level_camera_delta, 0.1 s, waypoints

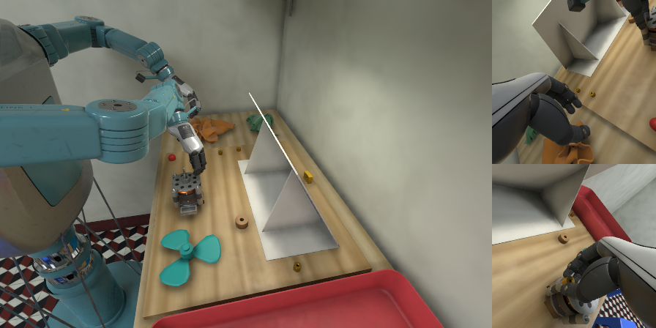R -144 431 559, 1 100 0, 54 0 -84, 9, tips 15 33 125, 24 56 125, 6 57 125. L -223 380 828, 0 100 0, -98 0 20, 32, tips 15 -23 124, 24 -71 125, 6 -70 125. Base. Camera 547, 0 60 80, 100 -1 0

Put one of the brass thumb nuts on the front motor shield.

R498502498500499501491t500502499i500500500m500500499 L500500500500500500501t500501501i500500500m500499500 B500500500
